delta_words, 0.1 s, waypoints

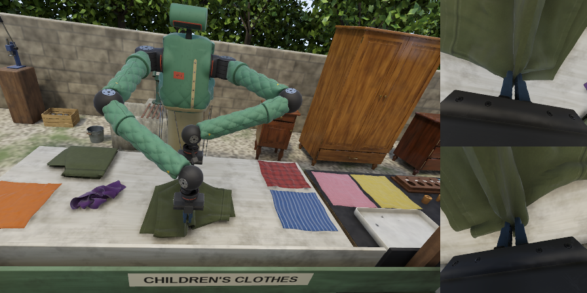R -44 698 636, -1 100 1, 100 0 9, 8. L -67 642 856, 0 100 0, -100 0 -9, 7. Base. Camera 1565, 6 48 87, 99 -12 0

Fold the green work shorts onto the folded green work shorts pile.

R down 1 tipaway 0 close 3 L right 0 tipaway 0 open 1 B500500500
